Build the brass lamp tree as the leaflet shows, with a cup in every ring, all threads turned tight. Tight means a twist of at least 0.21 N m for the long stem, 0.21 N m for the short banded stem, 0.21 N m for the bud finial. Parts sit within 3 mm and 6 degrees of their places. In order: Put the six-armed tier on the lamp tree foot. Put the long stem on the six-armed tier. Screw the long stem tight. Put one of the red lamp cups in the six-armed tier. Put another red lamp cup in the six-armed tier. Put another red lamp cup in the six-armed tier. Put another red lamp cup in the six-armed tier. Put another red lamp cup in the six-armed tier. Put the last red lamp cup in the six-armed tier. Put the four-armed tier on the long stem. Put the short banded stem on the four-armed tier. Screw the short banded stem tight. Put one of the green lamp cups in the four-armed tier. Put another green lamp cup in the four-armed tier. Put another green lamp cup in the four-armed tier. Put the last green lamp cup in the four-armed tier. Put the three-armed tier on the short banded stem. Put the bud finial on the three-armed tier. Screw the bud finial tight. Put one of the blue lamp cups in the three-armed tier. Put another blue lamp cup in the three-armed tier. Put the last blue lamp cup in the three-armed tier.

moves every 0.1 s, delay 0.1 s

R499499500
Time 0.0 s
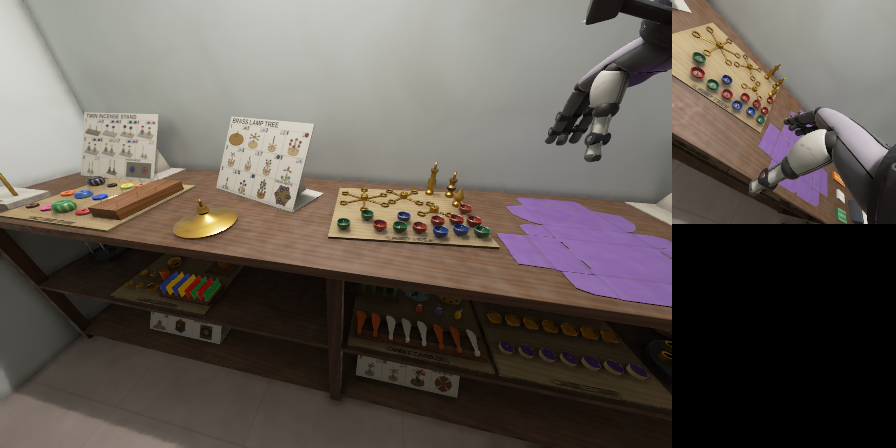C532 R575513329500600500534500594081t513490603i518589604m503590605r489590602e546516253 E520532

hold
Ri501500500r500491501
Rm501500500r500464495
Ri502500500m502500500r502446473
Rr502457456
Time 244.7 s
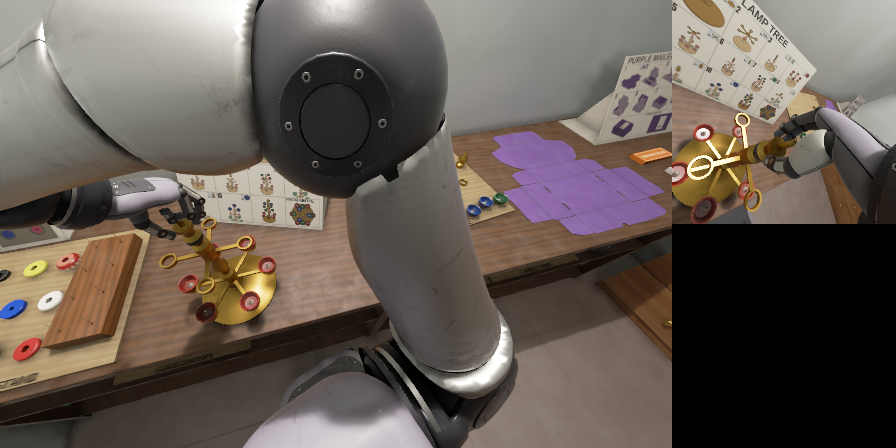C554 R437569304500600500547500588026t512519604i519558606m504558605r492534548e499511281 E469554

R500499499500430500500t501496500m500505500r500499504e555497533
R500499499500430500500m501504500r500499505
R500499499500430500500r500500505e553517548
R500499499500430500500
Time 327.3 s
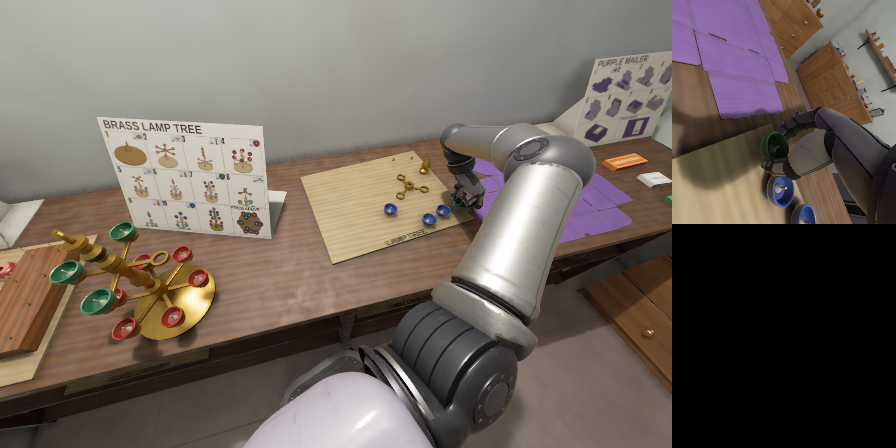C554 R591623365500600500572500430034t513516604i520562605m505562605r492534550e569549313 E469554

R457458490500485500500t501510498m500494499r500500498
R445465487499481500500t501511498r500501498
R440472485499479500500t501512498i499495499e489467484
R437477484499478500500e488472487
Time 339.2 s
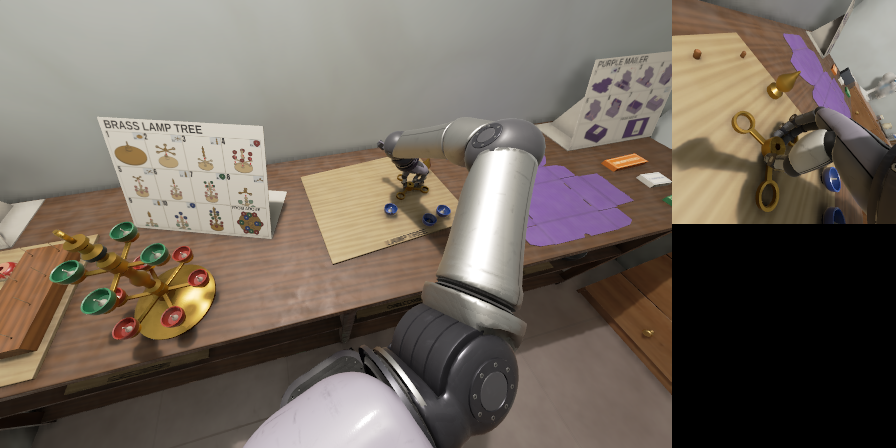C554 R559630390500600500595500531021t513522604i520555605m505555605r492534552e556547320 E469554

R482462489500492499500i499494498r500500498
R469458481500486500500t501513497i499493498r500500498
R457461474500481500500t501515496i499492498m500492497r500500498
R451465470500477500500t501517496m500491497r499501498e509473478
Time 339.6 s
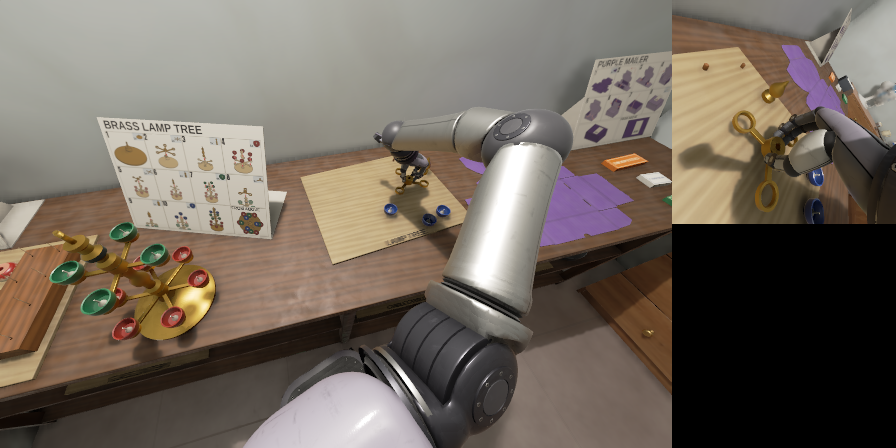C554 R554619388500600500592500539020t513522604i520555605m505555606r492534550e559541315 E469554

R448469469500476500500t501517495m500490496e507477480
R448472468500476500500i498492497e505480482
R447473468500476500500r500501499e502482484
R447474468500476500500e499483485
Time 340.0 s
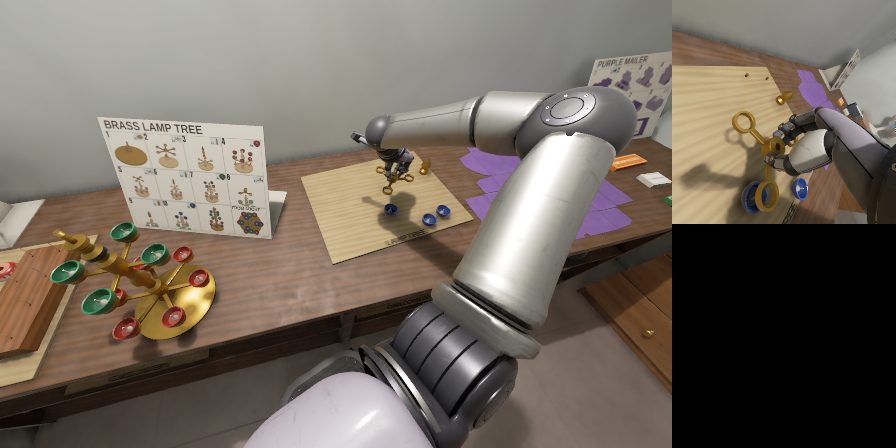C554 R537609378500600500578499562020t513522604i521554605m505555606r491535548e562532308 E469554

R447474468499476500500e498484487
R447475468499475500500e496485488
R447475468499476500500e495486490
R447475468500476500500e493487491
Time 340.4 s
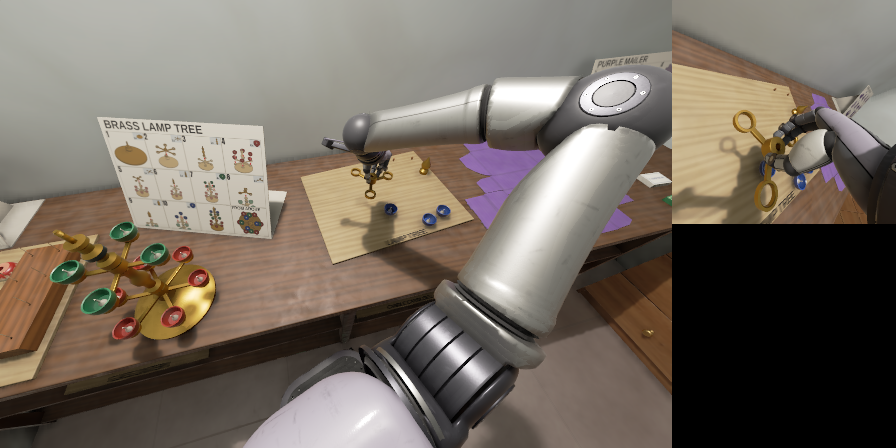C554 R520600367501600500558499582020t513522604i520554605m505555606r491536547e561526304 E469554

R447474469500476500500
R447474469500476500500
R447475468499475500500e492494498
R447475468499475500500e496504507
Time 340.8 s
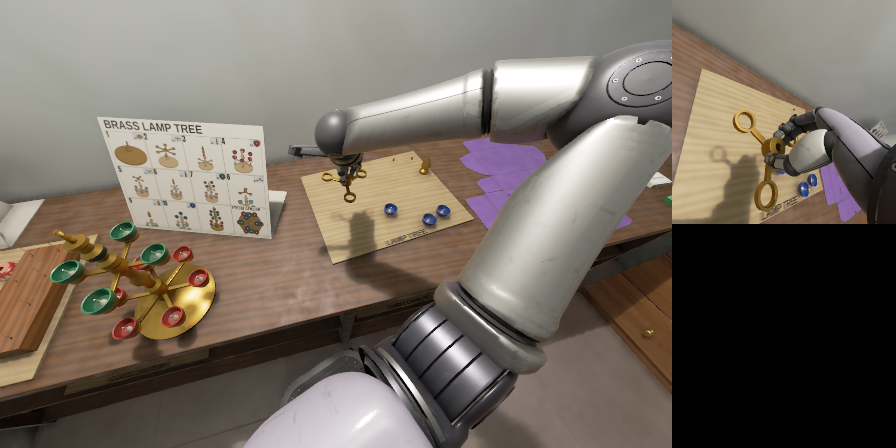C554 R502592356501600501532499595020t513522604i520554605m505555606r491536547e557521301 E469554

R448475468499476501500e498512515
R448474469500476501500e493509515
R448474469500476501500e485501509
R447474469500476501500e479493503
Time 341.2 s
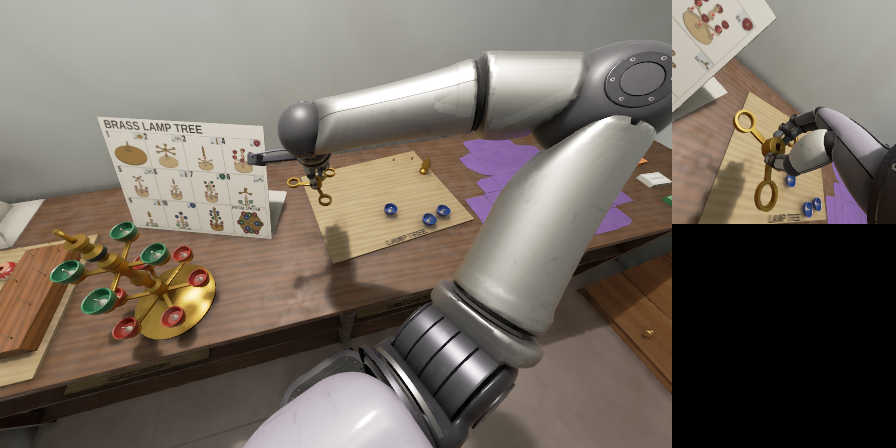C554 R484583346501600500504500600020t513522604i520554605m505555606r491536547e555523304 E469554

R447475468499476500500e475489500
R447475468499476500500e473489499
R447475469500476500500e472490499
R447475469500476501500e471491499
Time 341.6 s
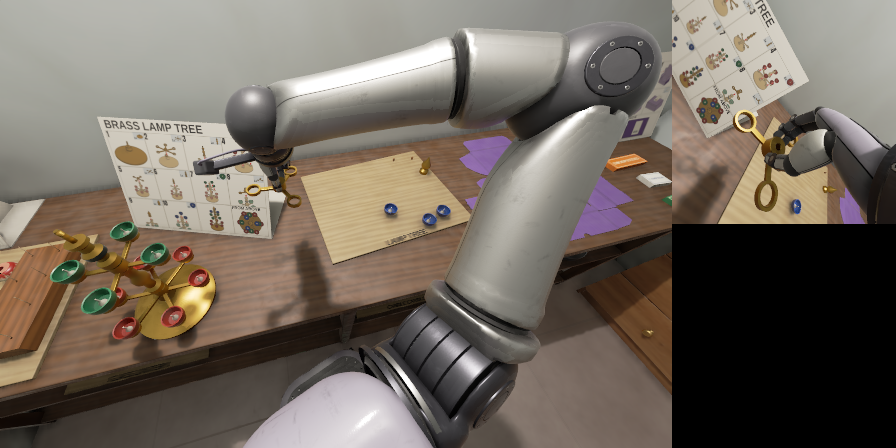C554 R466575335501600500476500597020t513522604i520554605m505555606r491536547e547520305 E469554

R447475468500475501500t500517495e470493499
R447475468500475501500e468494500
R447475468500475500500e466496500
R447474468500476500500e464498500
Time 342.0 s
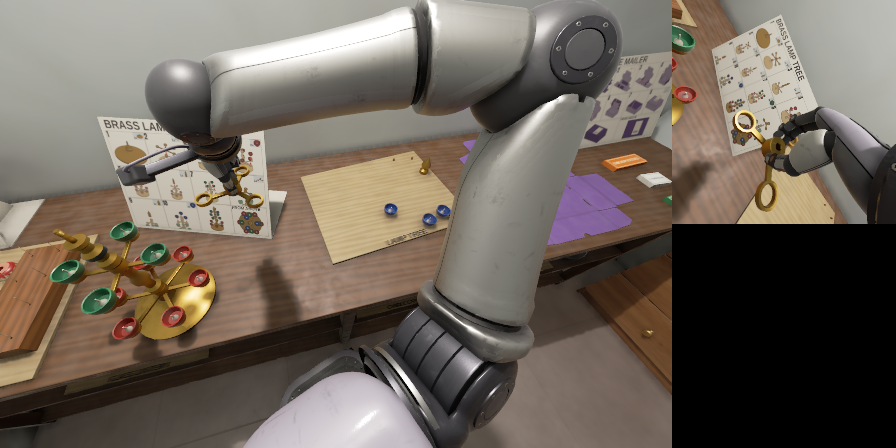C554 R449567325501600500449500586020t512522604i520554605m505555606r491536547e536517304 E469554

R447475468499476500500e462499498
R447475468499476501500e461499494
R448476468500476501500e460500493
R448477468500476501500e457504494
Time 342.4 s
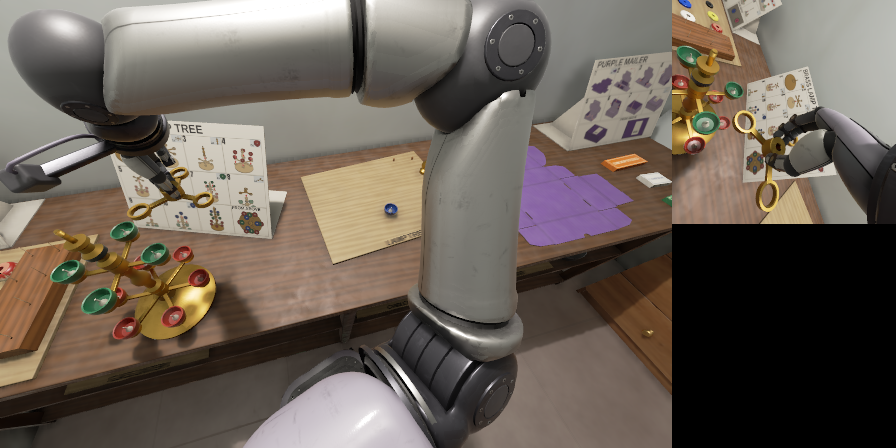C554 R431558314501600500427501568020t512522604i520554605m505555606r491536547e523516303 E469554

R448479468500476501500e455508495
R448483468500476500500e452512494
R450490469500476500500e453515492
R459502475500481501500
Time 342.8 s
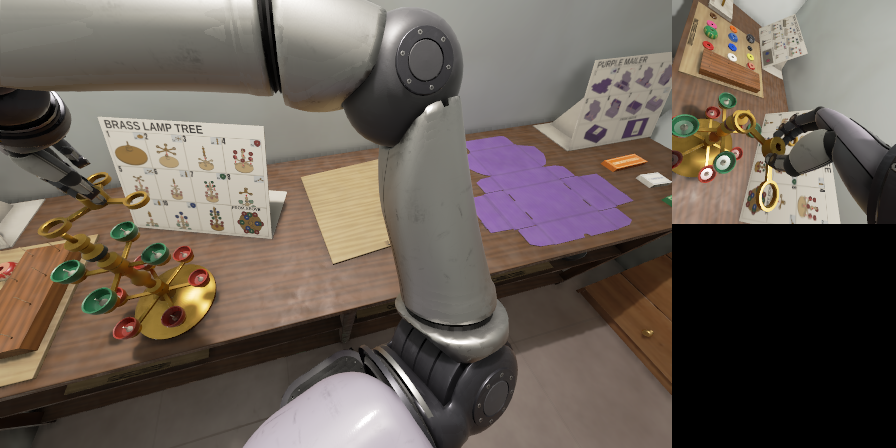C554 R413551303501600500410501545020t512522604i520554605m505555606r491536547e508518301 E469554

R470513482500486501500
R484513490500492501500
hold
R499502498
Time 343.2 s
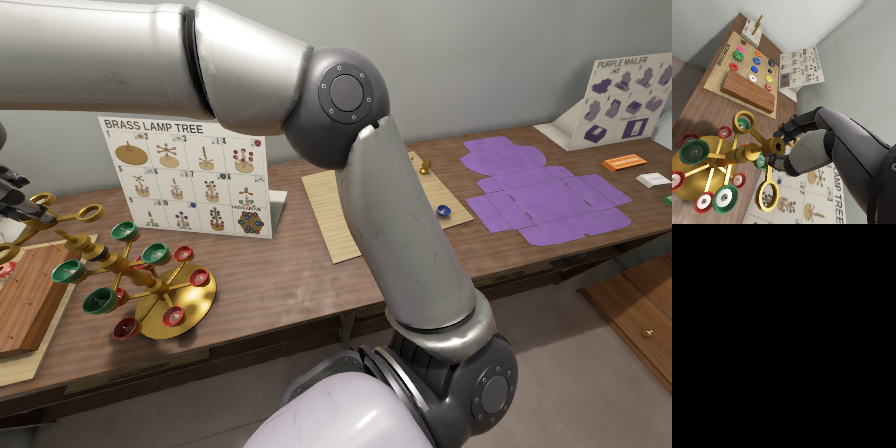C554 R402554296501600500404501527020t512522604i520554605m505555606r491536547e498523299 E469554

hold
hold
R500499499
R500500499
R501502499
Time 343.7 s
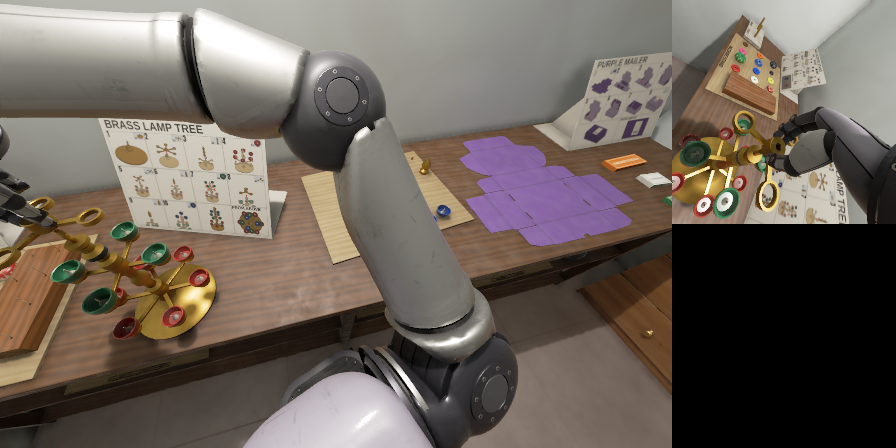C554 R401555296500600500403500526020t512522604i520554605m505555606r491536547e497523300 E469554

R501505499
R501506500
R500506500
R500505499
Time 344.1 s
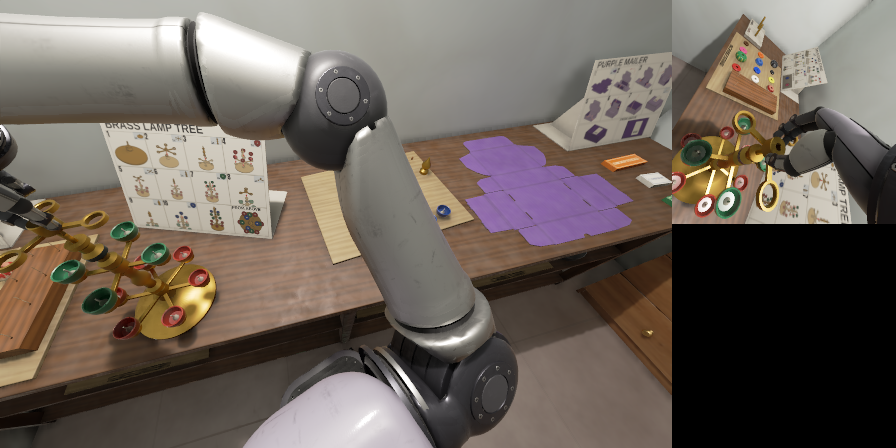C554 R401557296500600500403500526020t512522604i520554605m505555606r491536547e498523300 E469554

R500505499
R501506499
R501506499
R500506499
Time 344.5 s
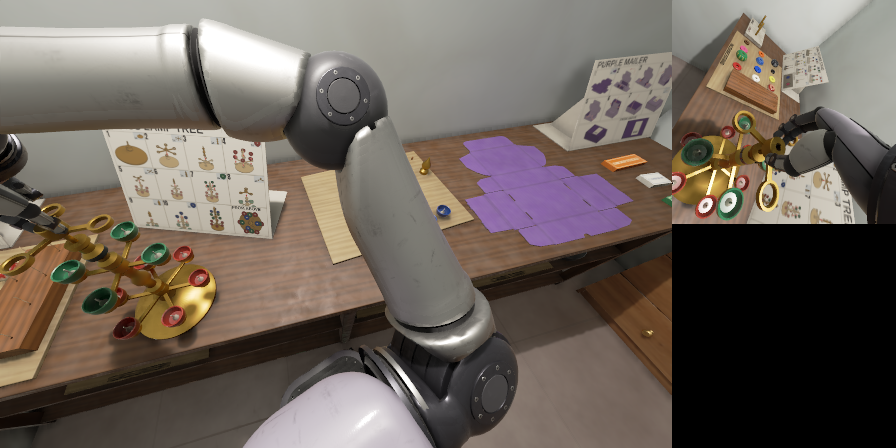C554 R401559296500600500403500526020t512522604i520554605m505555606r491536547e498524300 E469554

R500505499
R500506499
R500506499
R501506499
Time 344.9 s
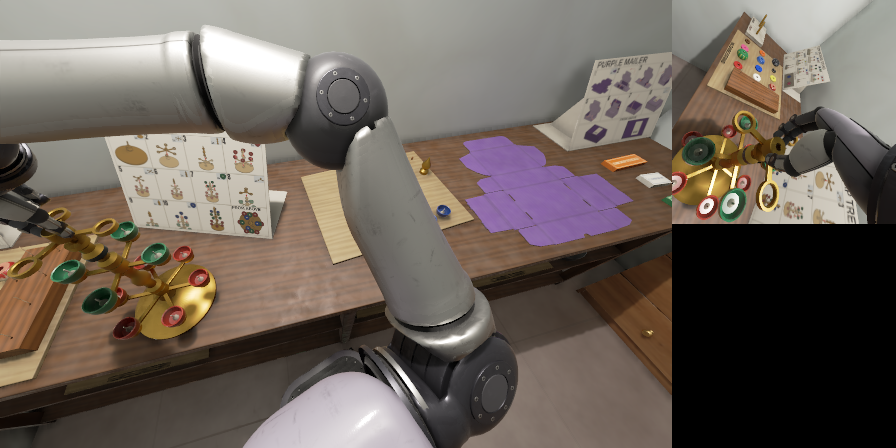C554 R401561296500600500403500526020t512522604i520554605m505555606r491536547e498524301 E469554

R500505499
R500505499
R500505499
hold
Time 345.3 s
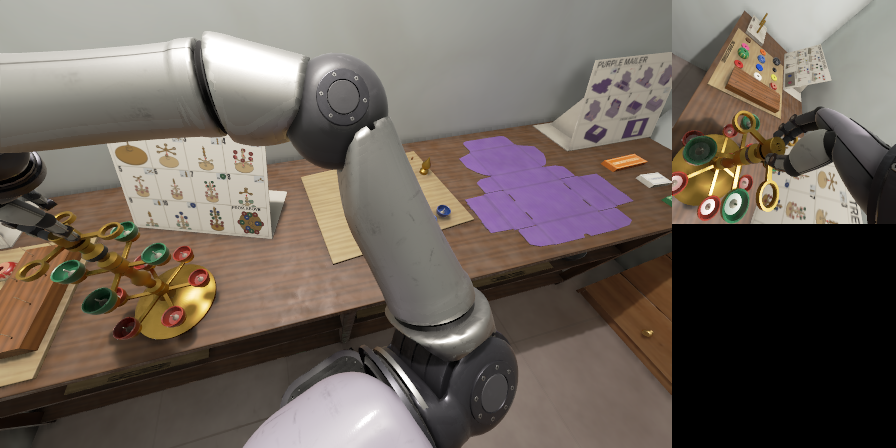C554 R401563296500600500403500526020t512522604i520554605m505555606r491536547e498524301 E469554

hold
hold
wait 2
R501500499
hold
